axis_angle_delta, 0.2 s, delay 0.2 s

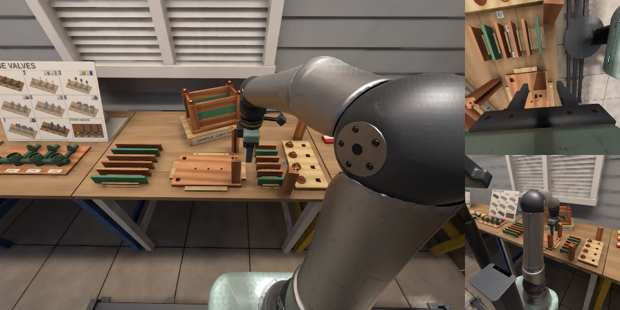R 456 97 1018, 0 0 -100, -100 4 0, 58. Base. Camera 14 151 1446, 71 1 -71, 1 -100 0

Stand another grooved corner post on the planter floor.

position: -2.7 -10.8 0.7; rotation: -0.07 0.03 -1.00 4.8
